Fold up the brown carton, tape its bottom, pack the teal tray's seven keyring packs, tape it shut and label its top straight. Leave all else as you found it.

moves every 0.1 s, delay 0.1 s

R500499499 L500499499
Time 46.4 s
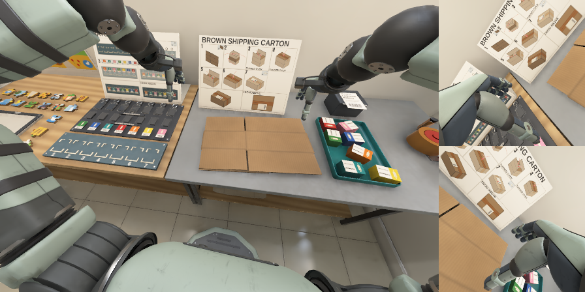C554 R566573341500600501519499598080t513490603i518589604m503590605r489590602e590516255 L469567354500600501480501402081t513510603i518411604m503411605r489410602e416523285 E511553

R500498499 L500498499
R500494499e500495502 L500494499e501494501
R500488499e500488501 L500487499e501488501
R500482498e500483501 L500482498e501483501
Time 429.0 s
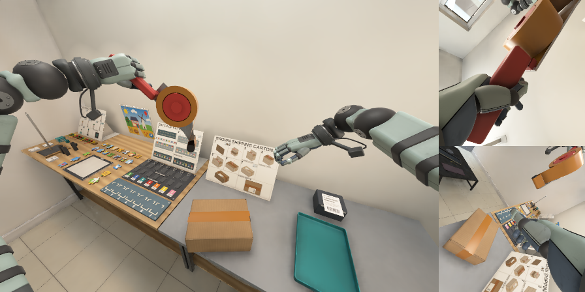C531 R560576343490599502403489520000t554580567i519568588m504570593r488566589e589540266 L449510365524511597408533519000t548448583i517468599m505478568r495481566e392558280 E515531

L501497498
hold
hold
B501499499
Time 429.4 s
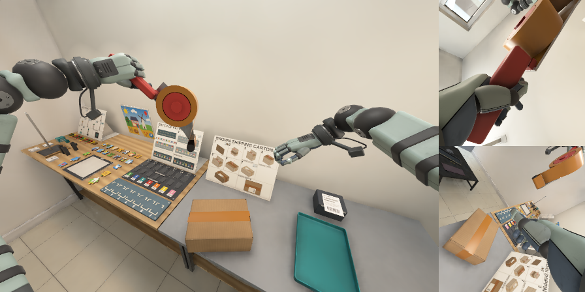C532 R560576343490599502403489520000t554580567i519568588m504570593r488566589e589539266 L449510365524511597408533519000t548448583i517468599m505478568r495481566e392558280 E515531

B504497492
B509492480
B514487468
B519482457
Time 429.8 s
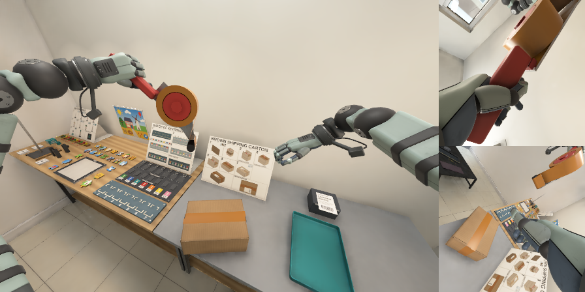C531 R561576343490599502403490520000t554580567i519568588m504570593r488566589e591540267 L450510365524511596408533519000t548448583i517468599m505478568r495481566e394558281 E515531

B524477447
B528473438
B530470431
B531468427
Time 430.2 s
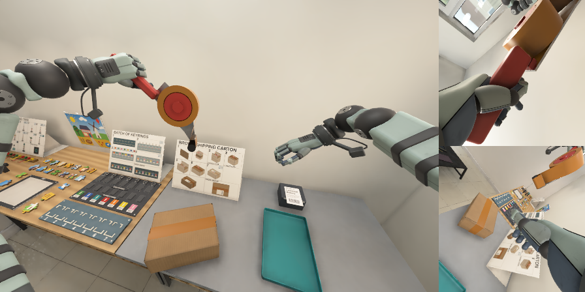C532 R561576343490599502403489520000t554580567i519568588m504570593r488566589e586540267 L450510365524511596408533519000t548448583i517468599m505478568r495481566e390558276 E515531

B533467424
B533467423
B532467425
R500499497 B531469429
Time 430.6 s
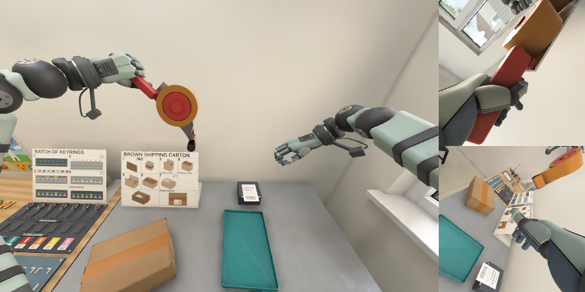C532 R560576342490599502403489520000t554580567i519568588m504570593r488566589e585539267 L449510365524511596408533519000t548448583i517468599m505478568r495481566e388558275 E515531

B529471434
B526475441
B522479451
B517484461
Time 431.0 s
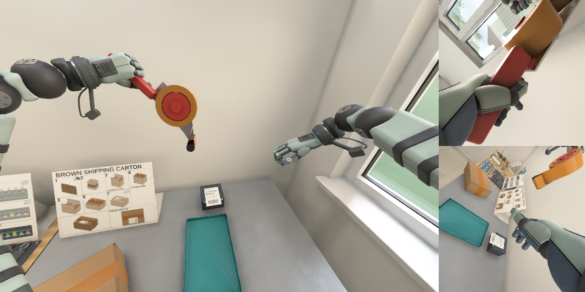C532 R559576342489599502403489520000t554580567i519568588m504570593r488566589e588539265 L449510365524511597407533519000t548448583i517468599m505478568r495481566e391558279 E515531

B512488472
B507494485
hold
hold
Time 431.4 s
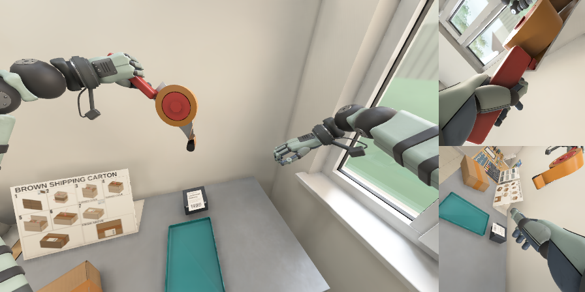C532 R559576342489599502403489520000t554580567i519568588m504570593r488566589e588539265 L449510365524511597407533519000t548448583i517468599m505478568r495481566e391558280 E515531

hold
hold
hold
hold
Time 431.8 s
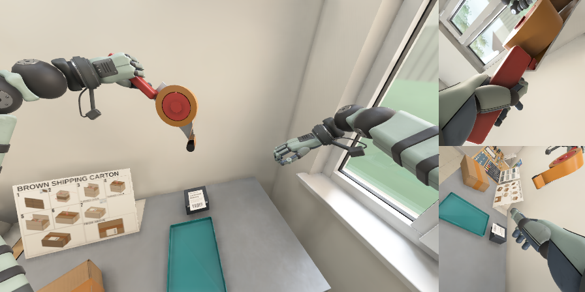C531 R560576343490599502403490520000t554580567i519568588m504570593r488566589e589539266 L449510365524511597408533519000t548448583i517468599m505478568r495481566e393558280 E515531

hold
hold
hold
hold
